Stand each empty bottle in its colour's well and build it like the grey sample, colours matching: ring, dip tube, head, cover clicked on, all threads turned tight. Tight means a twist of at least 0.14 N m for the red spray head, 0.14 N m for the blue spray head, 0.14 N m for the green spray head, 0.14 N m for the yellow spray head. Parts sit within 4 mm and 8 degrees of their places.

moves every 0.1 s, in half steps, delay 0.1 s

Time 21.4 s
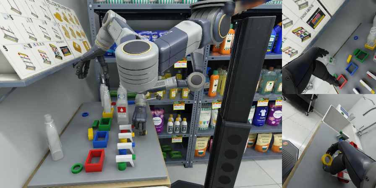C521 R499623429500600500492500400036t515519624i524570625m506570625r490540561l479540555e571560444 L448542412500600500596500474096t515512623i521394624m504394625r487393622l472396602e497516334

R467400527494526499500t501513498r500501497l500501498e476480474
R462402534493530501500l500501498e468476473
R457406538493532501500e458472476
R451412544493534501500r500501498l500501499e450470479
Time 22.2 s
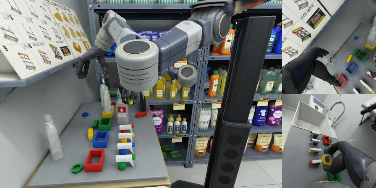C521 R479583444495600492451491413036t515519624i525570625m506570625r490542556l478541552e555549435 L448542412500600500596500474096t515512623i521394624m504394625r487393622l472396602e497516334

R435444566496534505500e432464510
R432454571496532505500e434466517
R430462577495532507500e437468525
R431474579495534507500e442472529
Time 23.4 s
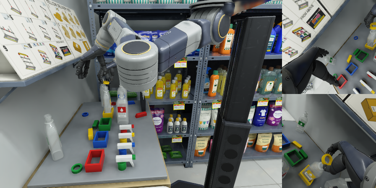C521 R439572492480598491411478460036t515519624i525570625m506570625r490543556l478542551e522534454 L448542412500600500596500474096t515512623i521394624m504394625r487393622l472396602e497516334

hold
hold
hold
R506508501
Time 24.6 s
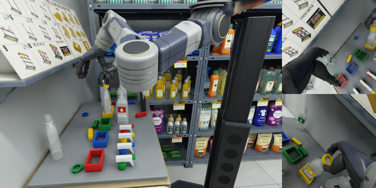C521 R438578493482598492411480460036t515519624i525570625m506570625r490543556l478542551e522536456 L448542412500600500596500474096t515512623i521394624m504394625r487393622l472396602e497516334

R496512498511500474500t502513498i498493499
R498524499509500478500
R500530500506502485500
R502520501
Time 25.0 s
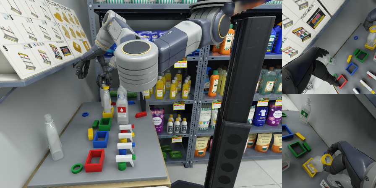C521 R437582493498600499409497459036t515519624i524570626m506570625r490543556l478542551e520534458 L448542412500600500596500474096t515512623i521394624m504394625r487393622l472396602e497516334

R504506502
hold
hold
Rt501509499i499495499m500496499
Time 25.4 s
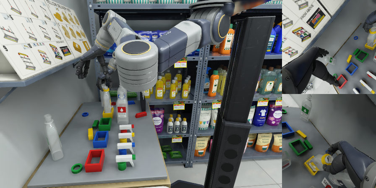C521 R437584493501600500409501460036t515519624i524570626m506570625r490543556l478542551e520534459 L448542412500600500596500474096t515512623i521394624m504394625r487393622l472396602e497516334

R504496502t500503500i500498500m500499500
Rt500499500i500501500m500501500
Rt500498500i500502500m500502500
Rt500497500i500504500m500503500
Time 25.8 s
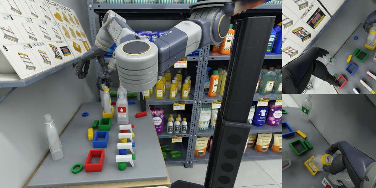C521 R437584493500600500409500460039t515517625i524571626m506571625r490543556l478542551e520534459 L448542412500600500596500474096t515512623i521394624m504394625r487393622l472396602e497516334

Rt500496500i500504500m500504500
Rt500493500i500511500m500510500r500500503l500498503
Rt500495500r500499504l500499503
Rr500498507l501498506
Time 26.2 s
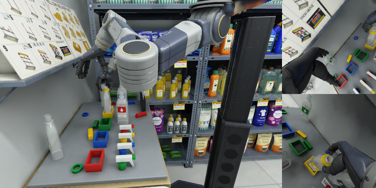C521 R438584493500600500409500460052t515512625i524579626m506579625r490542557l478541552e520534459 L448542412500600500596500474096t515512623i521394624m504394625r487393622l472396602e497516334

Rr500499504l501500504
R502488501t500510500i500491500m500491500r500499506l501499505
R502468501t500513500i500489500m500488500
R518454503500504500500t500512500i500488500m500488500e498484484
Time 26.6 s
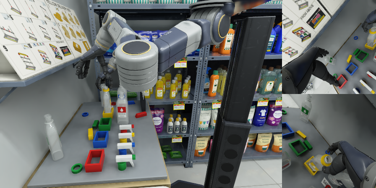C521 R437582493500600500409500460048t515515625i524578626m506578625r490541564l479540558e520534459 L448542412500600500596500474096t515512623i521394624m504394625r487393622l472396602e497516334

R549456508500514500500t500502499i500497499m500499499e515498465
R577468514500524500500t500506499i500495499m500497499r500500498l500500499e532516455
R597486522500530500500t499500500i500499500m501500500r501500500l501500500e543530455
R605496530500532500500t500503500i500497500m500497500r500500499e547532461
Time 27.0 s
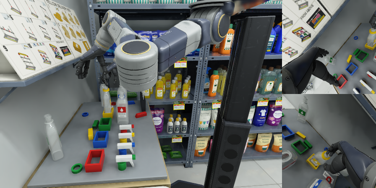C521 R449574495500600500404500472031t515524624i524570625m506571625r490540565l478539559e523534452 L448542412500600500596500474096t515512623i521394624m504394625r487393622l472396602e497516334

R607504535500532500500t501506498i499495499m500495499r500500498l500500498e548532469
R604508536499532497500t500501500i500499500m499500500r500500501l500500501e546528474
R603508538499532497500t500504500i500498500m500499500r500500501l500499500e544526480
R603504540500532500500t500497501i500501501m500501501l500500501e540522482
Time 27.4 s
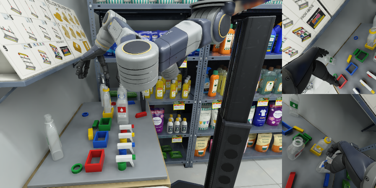C521 R471575502500600500400500496025t515527624i523567625m506568624r490540565l479539559e534541444 L448542412500600500596500474096t515512623i521394624m504394625r487393622l472396602e497516334

R604502541500532500500t500498501i500501501e534518486
R597498537499530497500i500502500e526514490
R586496533499526497500e518508493
R571498526500522500500e514504493
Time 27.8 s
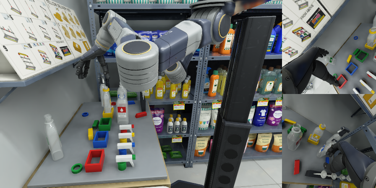C521 R492575510500600500402500519028t515525625i524568626m506568625r490540566l478539559e543545440 L448542412500600500596500474096t515512623i521394624m504394625r487393622l472396602e497516334

R551502518500516500500
R533506510501510498500
R515504504
hold
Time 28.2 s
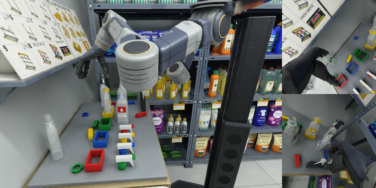C521 R502575513500600500404500529028t515525625i524568625m506568625r490540566l478539559e546546438 L448542412500600500596500474096t515512623i521394624m504394625r487393622l472396602e497516334

hold
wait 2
R502502501
hold
hold
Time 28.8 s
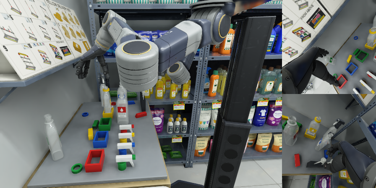C521 R502576513500600500404500529028t515525625i524568625m506568625r490540566l478539559e546546438 L448542412500600500596500474096t515512623i521394624m504394625r487393622l472396602e497516334

hold
R502514501497502501500t500507500i500495500m500495500
R504526502
R504526502t500507500i500495500m500495500
R502518501t500506500i500495500m500495500
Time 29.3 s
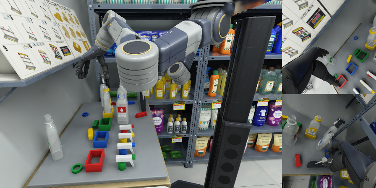C521 R502579513500600499405500530020t515530625i524565625m506565625r490540566l478539559e547547438 L448542412500600500596500474096t515512623i521394624m504394625r487393622l472396602e497516334

R504512502t500505500i500495500m500495500
R504506502t500506500i500495500m500495500
Rt500501499i500495500m500495500
R502502501i500495500m500498500
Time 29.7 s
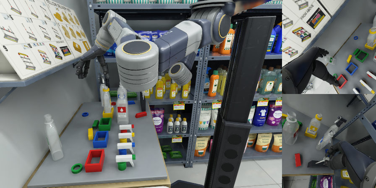C521 R502581513500600499405500530008t515536625i524559625m506558625r490540566l478539559e548547438 L448542412500600500596500474096t515512623i521394624m504394625r487393622l472396602e497516334

Ri500495500m500501500
Ri500494500
Rt500505499i500499499m500499500
Rt501509498i499498498m500496499r500500498l501500499
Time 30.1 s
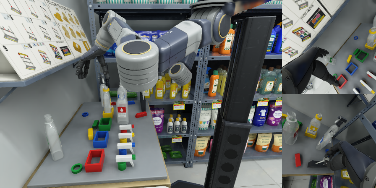C521 R502582513500600499405500530007t515534624i524554626m506557625r490540566l478539559e548547438 L448542412500600500596500474096t515512623i521394624m504394625r487393622l472396602e497516334

R504496502r500500497l501500497
R504476502i499497498
R502448501t500506498r500500497l500500497
R504424502r500500497e462482512
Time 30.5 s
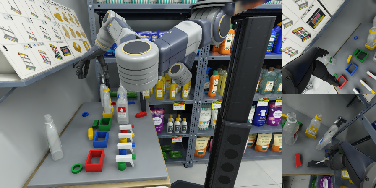C521 R502580513500600499405500530005t516536624i524556625m506556625r490540563l479539557e548547438 L448542412500600500596500474096t515512623i521394624m504394625r487393622l472396602e497516334

R502408501t500505498m500498499l500500498e447474516
R494402499500504500500i499496499r500501498l500501498e441466516
R481404494500508500500t500507498e447458508
R450420485500516500500r500501498
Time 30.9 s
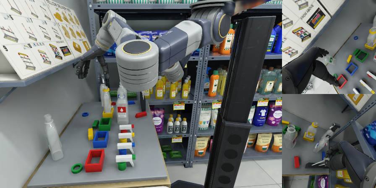C521 R501561513500600500405500531005t515535624i524555625m506556624r490540560l479540554e538542441 L448542412500600500596500474096t515512623i521394624m504394625r487393622l472396602e497516334

R423438478500524500500
R411446475500528500500
R410446476499530502500
R410444476501528503500
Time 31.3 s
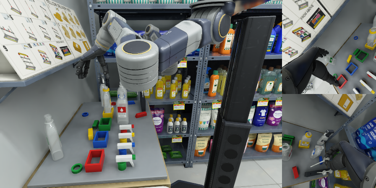C521 R486546509500600500411500546005t515536624i524555625m506556625r490541558l478540553e532533438 L448542412500600500596500474096t515512623i521394624m504394625r487393622l472396602e497516334

R412444477502528501500e475452492
R414444478500528500500
R414444476499528502500
R413446475501528503500
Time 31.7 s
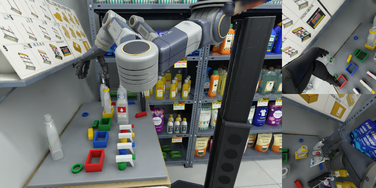C521 R465533503500600500423500564005t515536624i524555625m506556625r490541558l478540553e527522436 L448542412500600500596500474096t515512623i521394624m504394625r487393622l472396602e497517334

R413450474501528503500
R419460472499526502500
R429474472499522502500
R449494478500514500500t501505499m500497499r499501500l500501499
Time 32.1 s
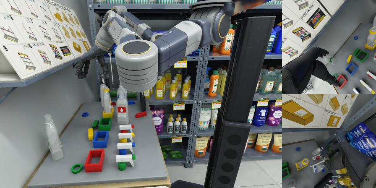C521 R446523497500600501438499579005t515536624i524555625m506556625r490541558l478540553e519512441 L448542412500600500596500474096t515512623i521394624m504394625r487393622l472396602e497516334

R468510484499508502500e491488511
R487510494499504502500e498496504
R499504497
hold
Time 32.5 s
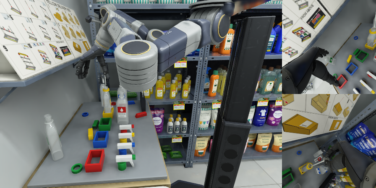C521 R437523494500600501444499583005t516535624i524555625m506556625r490542558l478541553e517508444 L448542412500600500596500474096t515512623i521394624m504394625r487393622l472396602e497516334

hold
R501508507
R500520511
R501540509
